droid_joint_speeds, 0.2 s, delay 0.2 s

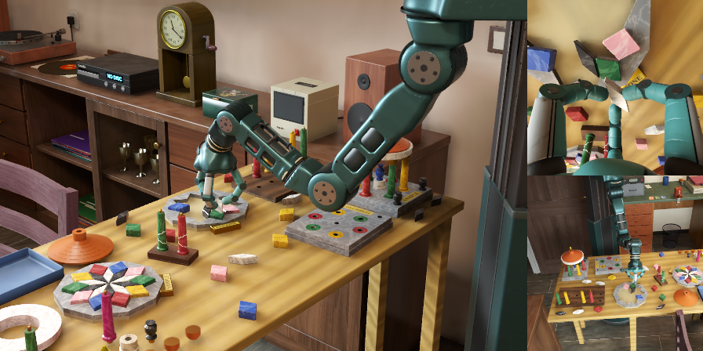R joints 26 28 96 -11 -85 -165, 515 -236 897, 0 0 -100, -73 69 1, 22, tips 0 -19 136, 17 10 136, -16 9 137. Torso joints 666. Base. Camera 326 1380 1615, 4 -93 -37, -100 -5 0

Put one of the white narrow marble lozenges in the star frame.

[0.22, 0.52, -1.05, 0.00, 0.52, 0.07, 0.95, 0.000, 0.000, 0.000, 0.000, 0.000, 0.000, 0.000, 0.000, 0.000, 0.000, 0.000, 0.000, 0.00]
